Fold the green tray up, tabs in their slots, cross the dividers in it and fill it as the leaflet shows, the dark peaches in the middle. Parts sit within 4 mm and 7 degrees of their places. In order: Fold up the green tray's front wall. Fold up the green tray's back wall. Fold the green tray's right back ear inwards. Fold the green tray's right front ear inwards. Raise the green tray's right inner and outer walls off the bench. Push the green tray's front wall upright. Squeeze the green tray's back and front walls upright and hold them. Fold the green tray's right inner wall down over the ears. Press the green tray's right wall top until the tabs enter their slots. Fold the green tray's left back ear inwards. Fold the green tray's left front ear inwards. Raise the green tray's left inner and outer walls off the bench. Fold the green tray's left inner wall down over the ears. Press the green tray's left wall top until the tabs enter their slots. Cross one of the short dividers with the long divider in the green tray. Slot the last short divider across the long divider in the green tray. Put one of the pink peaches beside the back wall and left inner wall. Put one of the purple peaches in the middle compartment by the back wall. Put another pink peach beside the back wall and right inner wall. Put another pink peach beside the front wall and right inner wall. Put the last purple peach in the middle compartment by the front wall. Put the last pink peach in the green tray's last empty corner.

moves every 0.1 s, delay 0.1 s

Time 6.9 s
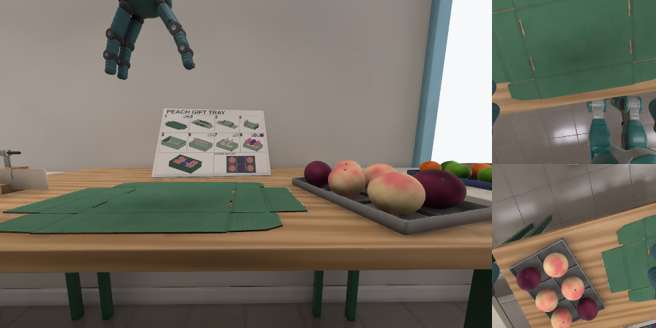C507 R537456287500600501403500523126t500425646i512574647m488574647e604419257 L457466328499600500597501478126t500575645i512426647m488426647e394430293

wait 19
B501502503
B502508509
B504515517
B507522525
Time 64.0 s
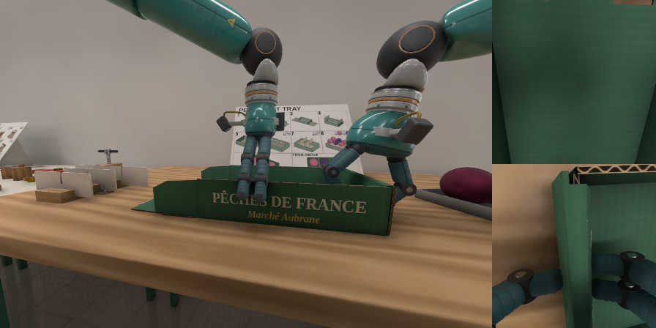C507 R544525316479598505404478520018t500484628i512519631m488519631e615453268 L506520326500600500522500598126t500602626i512396627m488398629e438433314

Rt500512493i500487493m500487493 Li500502501
L499500499m500498499
Li500502501
Rt500513493i500486493m500486493 Li500501501m500499499
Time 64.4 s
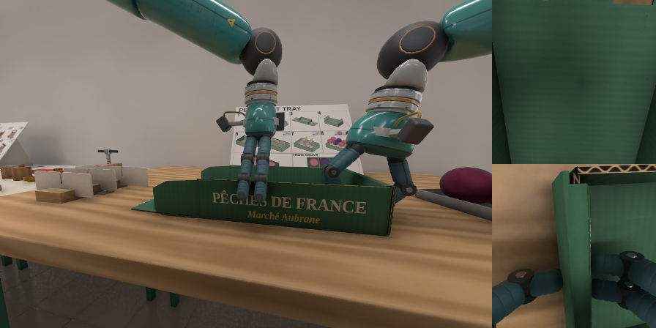C507 R544525316479598504405478520018t500484628i512519631m488519631e615453268 L506520326500600500522500598126t500602626i512397628m488398628e438433314

Lm500501501
hold
Rt500514492i500487493 Lm500501501
hold
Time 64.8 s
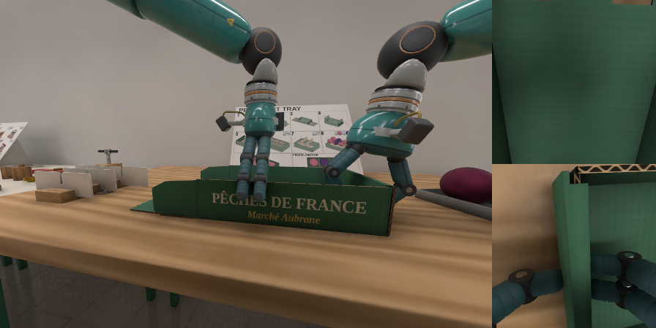C507 R544525316479598504404478520015t500484628i512517631m488517630e615453268 L506520326500600500522500598126t500602626i512397628m488396628e437433314

R500499500500501502500 L500501500i500502501
R500499500501501504500 L500503500m500501501
R500499500501500505500 L500504500m500502501
R500498500501500506500t500514492i500487493m500487493
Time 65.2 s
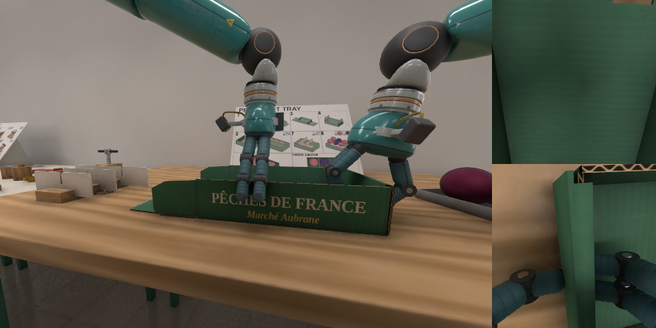C507 R544525316477597505405476521013t500485628i512515630m488516630e616454267 L506520326500600500522500598126t500602626i512399629m488397628e437433314

R499497501502500506500 Lt500499501i500499499
R499497501502500506500
R499498501501500505500
Rt500514493i500490495m500490495 Li500498498
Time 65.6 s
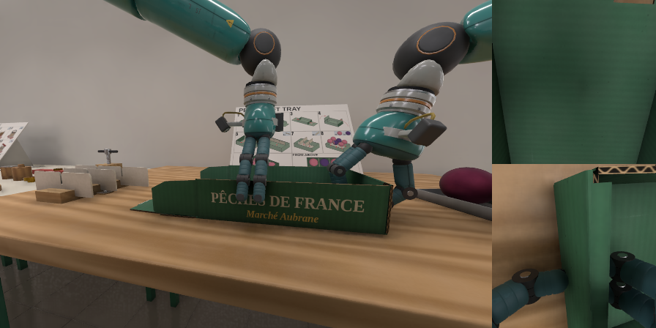C507 R544525316469595507407468520007t500487627i512512629m488512629e619455264 L506520326500600500522500598126t500602625i512399630m488399629e437433314

Lm500499499
R498498500
hold
R499498501500500498500t500510494i500492495m500492495 L501502500i500497497
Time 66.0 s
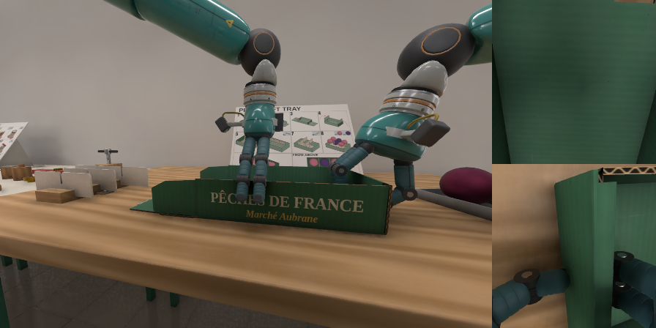C507 R544525316467594507408467520007t500488628i512512630m488512630e620456263 L506521326500600500522500598126t500602625i512399629m488399629e437433314

R499499501499500492500t500508496i500493496m500493496 L501500500m500498498
R499500501497499488500t500507496i500495496m500495496 L501487499
R500501501497499487500t500505497i500496497m500496497 L501466499i500496497
R501501500498500490500t500504498i500497498m500497498e486490512 L500464500i500497497m500498498
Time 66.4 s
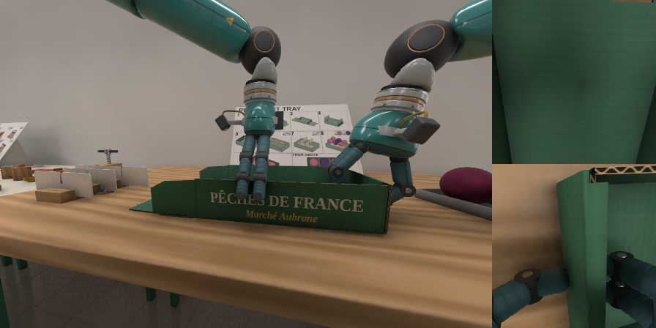C507 R544525316477597505405477520006t500488628i512512630m488512630e616454267 L506518326500600500522500598126t500602626i512400630m488399630e437432313

R501500500499500495500m500498499 L500481500i500498499m500498499
Rt500505498m500497499 L500496500t500501499
Ri500497499
Li500501500
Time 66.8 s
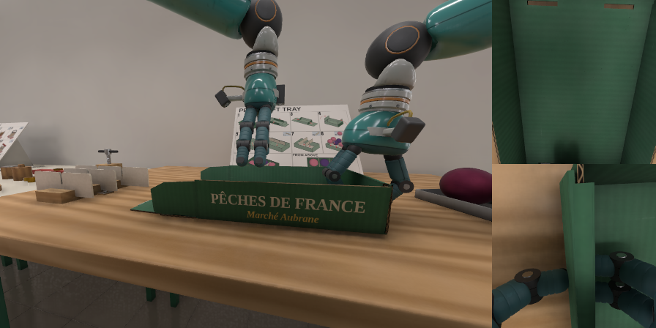C507 R545525316487599503403486520006t500489628i512512629m488512629e612452270 L506509326500600500522500598126t500602626i512397628m488397628e435429311

Rm500497499 Lt500499501i500502501m500502501
Ri500496499 Lt500493507i500508506m500508506
Lt500483514i500517512m500518512
Lt500478517i500522515m500523515
Lt500478514i500522513m500522513
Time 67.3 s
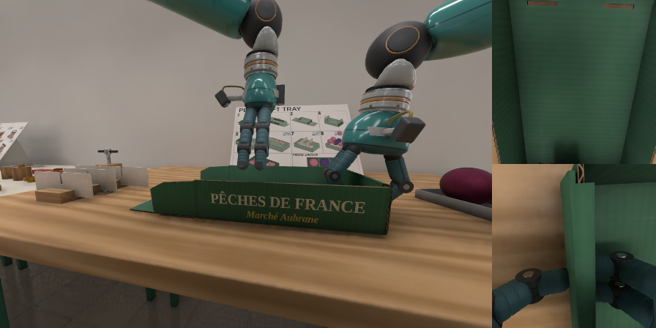C507 R545525316487599503403486520006t500489629i512512630m488512630e612452270 L506509326500600500522500598126t500593634i512407636m488408636e435429311

Lt500486508
Lt500493504
hold
hold
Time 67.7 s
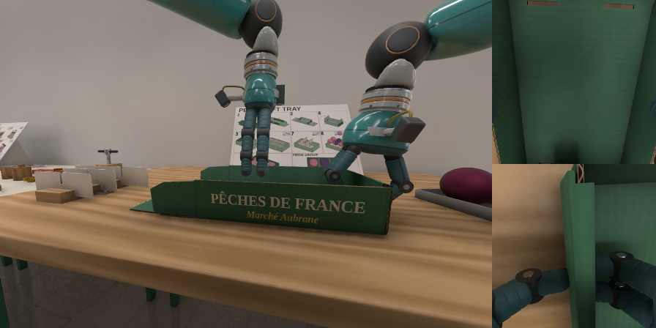C507 R545525316487599503403486520006t500489629i512512630m488512630e612452270 L506509326500600500522500598126t500576645i512425646m488425646e435429311

L505498503498513499500t500491500i500510500m500509500
L509496506497526499500t500488500i500513500m500512500
Rt500505497 L511496507496530499500i500512500m500512500
Rm500497500 L511496506496530498500t500491500i500512500m500511500
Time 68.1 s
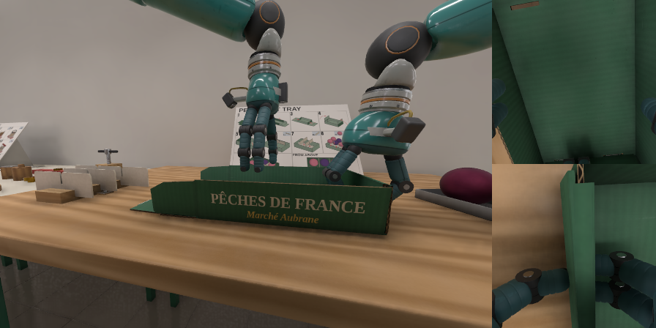C507 R545525316487599503403486520006t500489629i512512630m488512630e612452270 L508508328500600496545503589114t500566646i512436647m488435647e436431313

L511496507496530498500t500493500i500505500m500510500e512509505
L512496507497530499500t500494500i500505500m500504500
L513496506497530499500t500494500i500504500m500504500
L515497506496530498500t500503500
